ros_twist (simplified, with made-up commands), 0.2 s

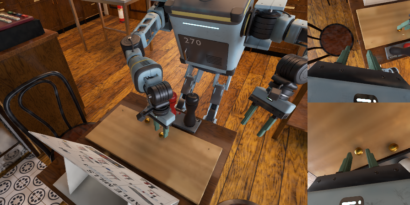R 571 27 808, 0 0 -100, -26 -97 0, 41. L 503 337 946, 43 -21 -88, -43 -90 0, 50. Base. Camera 1007 301 1430, -61 -43 -66, -54 84 -5

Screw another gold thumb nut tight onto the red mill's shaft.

right_twist: {linear: {x: 0.001, y: -0.001, z: -0.063}, angular: {x: 0.00, y: 0.00, z: 0.00}}
right_gripper: {position: 0.041}
left_twist: {linear: {x: 0.000, y: 0.000, z: 0.000}, angular: {x: 0.00, y: 0.00, z: 0.00}}
left_gripper: {position: 0.050}
cmd_vel: {linear: {x: 0.000, y: 0.000}, angular: {z: 0.00}}
